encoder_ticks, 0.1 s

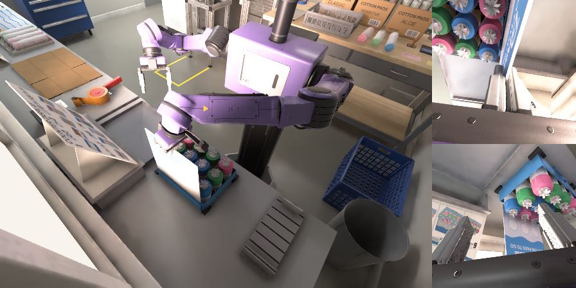R joints 150 118 54 137 -48 -110 20, 376 -334 275, 37 37 -85, -71 71 0, 94. L joints 108 5 77 58 -30 -93 -15, 574 -64 285, -2 -29 -96, 100 -6 0, 6. Torso joints 775. Base. Camera 829 268 808, -53 -35 -77, -59 81 5
3755,3386,2657,3602,1504,792,2276,94,3274,2102,2927,2713,1706,992,1872,6,775,0,0,2048

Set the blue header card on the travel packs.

3755,3387,2657,3602,1504,792,2275,94,3271,2105,2924,2721,1700,1002,1870,0,775,0,0,2048
